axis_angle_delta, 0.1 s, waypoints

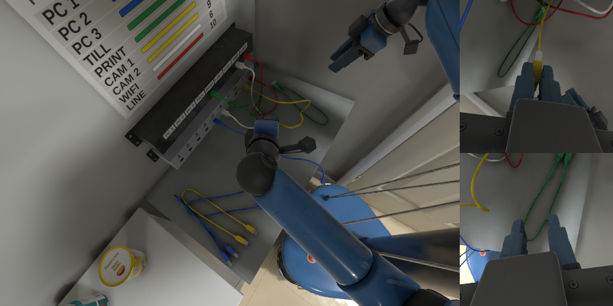R 383 -257 1016, 46 15 -87, 31 -95 0, 28. L 444 -10 993, 30 -78 -54, 25 -48 84, 11. Base. Camera 308 269 1464, 34 -29 -90, -81 -57 -13

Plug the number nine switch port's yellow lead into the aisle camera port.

right position: 0.1 0.0 0.0; rotation: 0.80 0.49 -0.34 0.5
left position: 4.2 -4.4 2.8; rotation: -0.76 -0.56 0.32 30.2; gripper: 0.0
base: 0.1 0.0 0.0
